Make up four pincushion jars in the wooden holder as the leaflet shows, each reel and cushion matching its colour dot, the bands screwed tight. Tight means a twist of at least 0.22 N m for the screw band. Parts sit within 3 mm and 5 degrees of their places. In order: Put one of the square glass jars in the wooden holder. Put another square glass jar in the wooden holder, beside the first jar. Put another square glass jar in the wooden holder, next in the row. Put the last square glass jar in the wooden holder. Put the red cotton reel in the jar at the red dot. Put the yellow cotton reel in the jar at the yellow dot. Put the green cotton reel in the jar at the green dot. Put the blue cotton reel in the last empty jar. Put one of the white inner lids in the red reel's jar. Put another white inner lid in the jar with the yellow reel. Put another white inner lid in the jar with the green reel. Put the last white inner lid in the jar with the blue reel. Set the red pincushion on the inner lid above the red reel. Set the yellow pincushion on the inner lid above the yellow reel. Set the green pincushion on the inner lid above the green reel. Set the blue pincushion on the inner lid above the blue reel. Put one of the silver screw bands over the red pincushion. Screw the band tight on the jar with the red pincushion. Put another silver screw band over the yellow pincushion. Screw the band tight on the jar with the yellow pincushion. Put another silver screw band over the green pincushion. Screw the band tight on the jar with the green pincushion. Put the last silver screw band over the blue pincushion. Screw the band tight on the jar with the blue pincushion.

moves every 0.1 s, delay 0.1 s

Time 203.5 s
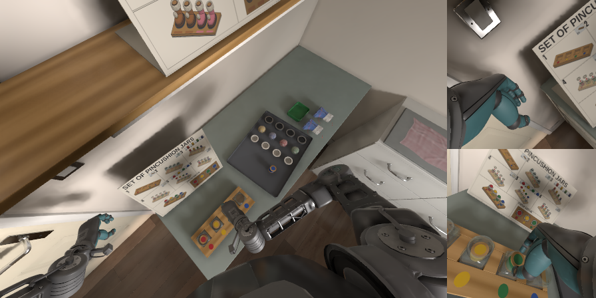C569 R508693244500600500442500582024t516520624i515572626m507545562r490543556e602628268 L392664233500600500558500418029t515475624i524431625m506431626r490460566e377537180 E481569

Rt500474500i500528499m500498507r500499506
Ri500521498m499499507r500499506
Rt500490499m499500505r500499505
Rt500494498i500505498
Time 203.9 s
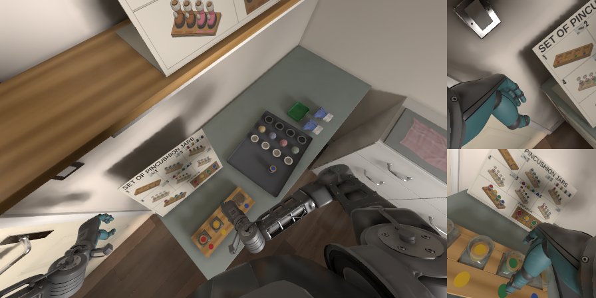C569 R508693244500600500442500582065t516493624i515602625m506543571r490541563e602628268 L392664233500600500558500418029t515475624i524431625m506431626r490460566e377537180 E481569

Ri500503499m500501502r500500502
Rr500500501
hold
hold
hold
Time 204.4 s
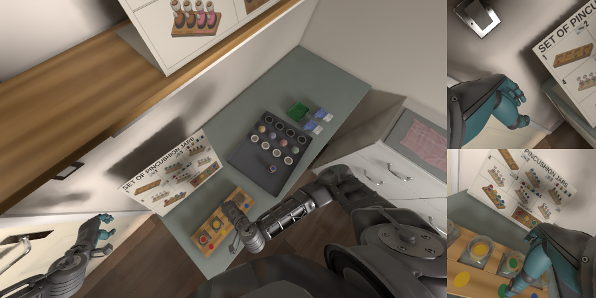C569 R508693244500600500442500582072t516488623i515605623m506544574r490540566e602628268 L392664233500600500558500418029t515475624i524431625m506431626r490460566e377537180 E481569

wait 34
R508500507t499514502i500485502
R518499515t499518502i500481502e518485508
R529499524500501500500t500516501i500484501e529476510
R535499530t500511500i500488500e536469508
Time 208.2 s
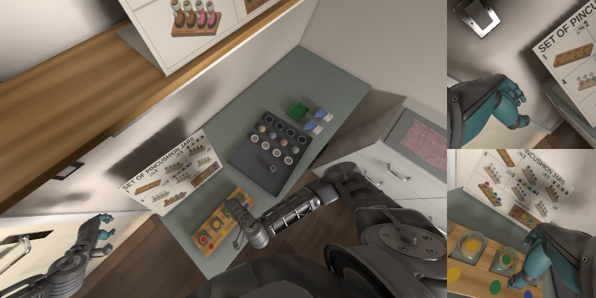C569 R514693248500600500442500582049t515502625i515589625m506544574r490540566e606625270 L392664233500600500558500418029t515475624i524431625m506431626r490460566e378537180 E481569

R539500533500501500500t500512500i500494500e539464505
R539500534500502500500t500505500i500495500e537463502
R539499534500503500500t500503500i500496500e534464498
R539500534500504500500t500498500i500499500e532464495
